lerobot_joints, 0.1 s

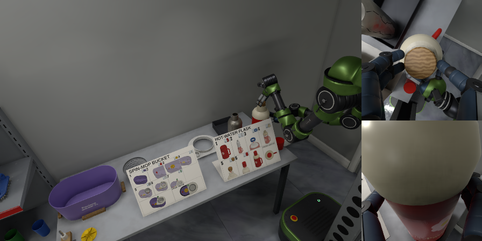R joints -12 9 74 81 -69 5, 617 66 152, 73 64 -24, 66 -75 1, 108, tips 0 -62 146, 12 63 147, -12 63 147. L joints -13 22 107 26 -94 122, 621 68 298, 30 10 -95, 26 -96 -2, 52, tips 0 34 144, 12 -36 147, -12 -35 146. Torso joints 633. Base. Camera -336 1094 1205, 74 -31 -60, -47 -87 -14
{"right_j1.pos": -12.3, "right_j2.pos": 8.7, "right_j3.pos": 73.8, "right_j4.pos": 81.2, "right_j5.pos": -69.0, "right_j6.pos": 4.7, "right_grip.pos": 86, "right_thumb_x.pos": 0.0, "right_thumb_y.pos": -61.8, "right_thumb_z.pos": 146.0, "right_index_x.pos": 11.5, "right_index_y.pos": 63.3, "right_index_z.pos": 147.1, "right_middle_x.pos": -11.5, "right_middle_y.pos": 63.4, "right_middle_z.pos": 147.0, "left_j1.pos": -13.5, "left_j2.pos": 22.3, "left_j3.pos": 107.5, "left_j4.pos": 25.6, "left_j5.pos": -94.4, "left_j6.pos": 122.1, "left_grip.pos": 42, "left_thumb_x.pos": 0.0, "left_thumb_y.pos": 33.8, "left_thumb_z.pos": 144.2, "left_index_x.pos": 11.5, "left_index_y.pos": -36.0, "left_index_z.pos": 146.5, "left_middle_x.pos": -11.5, "left_middle_y.pos": -35.3, "left_middle_z.pos": 146.4, "t1.pos": 632.8, "forward.pos": 0.0, "left.pos": 0.0, "turn_left.pos": 0.0}

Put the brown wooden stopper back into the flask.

{"right_j1.pos": -12.3, "right_j2.pos": 8.6, "right_j3.pos": 73.9, "right_j4.pos": 81.2, "right_j5.pos": -69.0, "right_j6.pos": 4.7, "right_grip.pos": 74, "right_thumb_x.pos": 0.0, "right_thumb_y.pos": -22.2, "right_thumb_z.pos": 145.9, "right_index_x.pos": 11.5, "right_index_y.pos": 34.1, "right_index_z.pos": 149.2, "right_middle_x.pos": -11.5, "right_middle_y.pos": 30.6, "right_middle_z.pos": 148.4, "left_j1.pos": -13.7, "left_j2.pos": 22.8, "left_j3.pos": 108.8, "left_j4.pos": 25.9, "left_j5.pos": -96.1, "left_j6.pos": 122.7, "left_grip.pos": 68, "left_thumb_x.pos": 0.0, "left_thumb_y.pos": 53.8, "left_thumb_z.pos": 145.2, "left_index_x.pos": 11.5, "left_index_y.pos": -52.0, "left_index_z.pos": 146.5, "left_middle_x.pos": -11.5, "left_middle_y.pos": -52.3, "left_middle_z.pos": 146.4, "t1.pos": 632.9, "forward.pos": 0.0, "left.pos": 0.1, "turn_left.pos": 0.0}
